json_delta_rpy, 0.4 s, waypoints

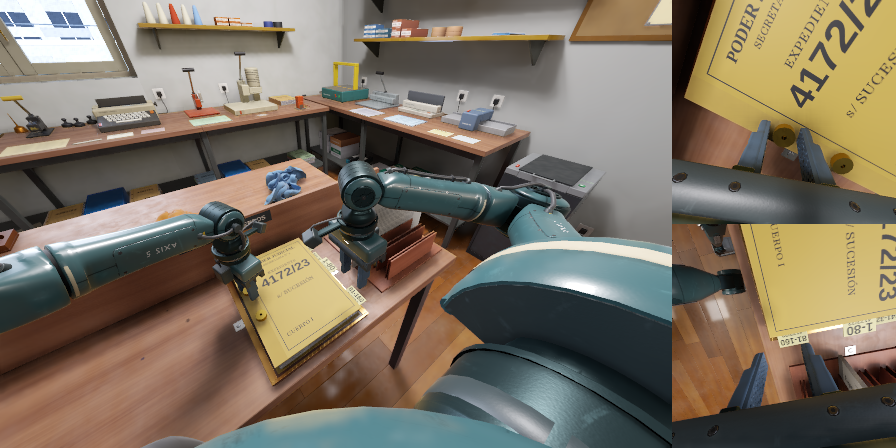R 337 -260 130, 0 0 -100, 100 5 0, 40. L 495 -69 48, 1 0 -100, -95 -31 -1, 32. Base. Head -35 38. Camera 100 -49 511, 65 -45 -62, -57 -82 0

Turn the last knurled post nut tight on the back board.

{"right": {"position": {"x": 0.0, "y": 0.0, "z": 0.1}}, "left": {"position": {"x": 0.1, "y": 0.1, "z": -0.2}, "rotation": {"roll": -0.3, "pitch": -0.1, "yaw": 51.7}}, "base": {"forward": 0.1, "left": 0.0, "turn_left": 0.0}}
